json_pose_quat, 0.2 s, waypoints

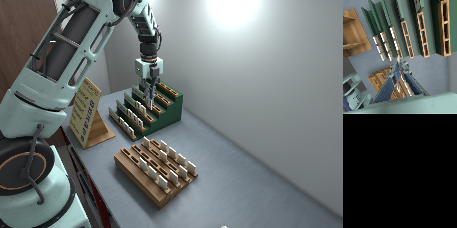R 500 275 1034, -1 0 -100, 100 -2 -1, 5. Base. Camera 84 -370 1511, 52 62 -58, 78 -62 5
{"arm": {"position": [0.500, 0.275, 1.034], "rotation": [0.003, -0.716, -0.698, 0.003], "gripper": 0.005}, "base": [0.000, 0.000, 0.000]}

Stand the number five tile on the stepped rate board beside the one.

{"arm": {"position": [0.502, 0.284, 1.022], "rotation": [0.003, -0.703, -0.711, 0.003], "gripper": 0.000}}
